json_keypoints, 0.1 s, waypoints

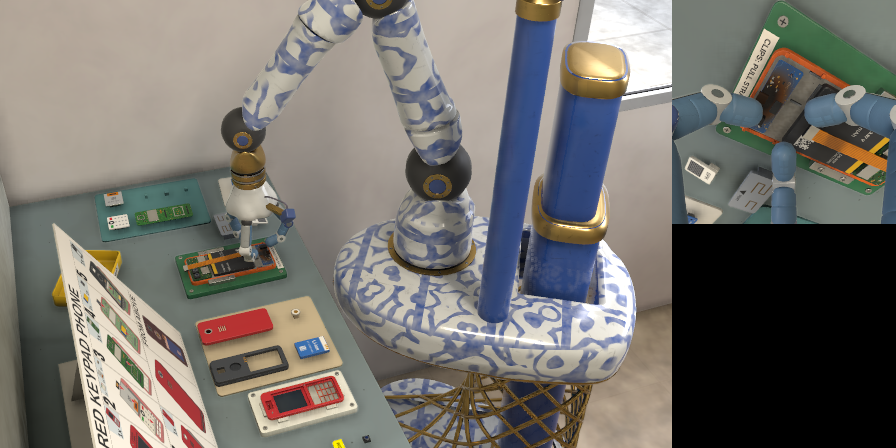R 373 61 33, -3 -1 -100, 85 52 -4, 32, tips 0 -24 132, 21 12 132, -21 12 132. Base. Camera -25 1240 1000, 17 -79 -59, -98 -21 0
{"arm": {"points": [376.4, 62.9, 153.0, 350.2, 47.6, 34.0, 394.8, 74.7, 32.1], "thumb": [0.0, -24.3, 132.2], "index": [20.8, 11.7, 132.3], "middle": [-20.9, 12.0, 132.4]}, "base": [0.0, 0.0, 0.000]}

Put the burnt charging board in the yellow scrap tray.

{"arm": {"points": [369.5, 61.7, 150.9, 342.1, 45.8, 32.2, 387.3, 73.2, 29.9], "thumb": [0.0, -24.6, 132.1], "index": [21.1, 12.0, 132.3], "middle": [-21.4, 12.2, 132.3]}, "base": [0.6, -0.7, 0.000]}
